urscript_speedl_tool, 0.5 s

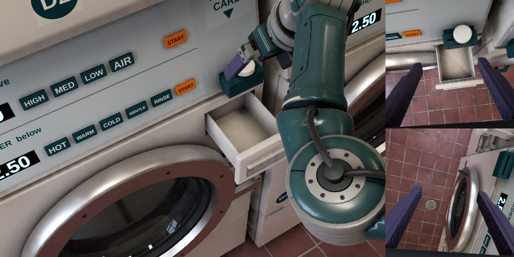R 369 431 517, -18 98 -6, -63 -7 77, 80. L 75 514 509, -23 87 43, 89 1 46, 80. Camera 1537, -4 80 60, 100 5 0

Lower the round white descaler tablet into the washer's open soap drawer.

speedl(in_tool([0.000, 0.000, 0.000, 0.00, 0.00, 0.00]), a=5) # right
rq_move(0) # right
speedl(in_tool([0.024, 0.026, 0.035, 0.04, 0.09, -0.06]), a=5) # left
rq_move(0) # left
